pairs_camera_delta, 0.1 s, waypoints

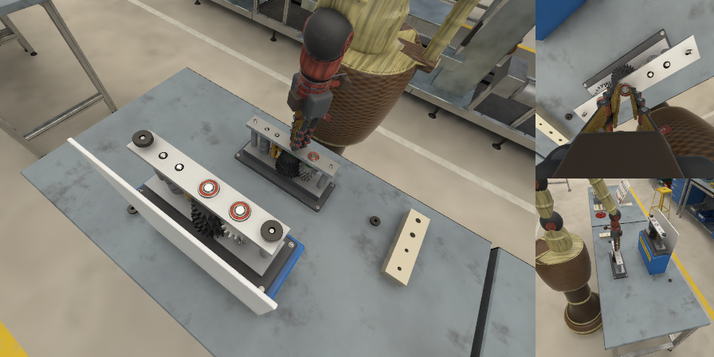R 80 -106 647, -8 51 86, -41 -80 43, 20. Base. Camera 675, 8 -51 -86

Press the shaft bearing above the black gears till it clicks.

position x=+0 y=+2 z=+3 rotation rx=+0.0 ry=+0.4 rz=-0.2 | base forward=+1 left=+0 turn_left=+0.0
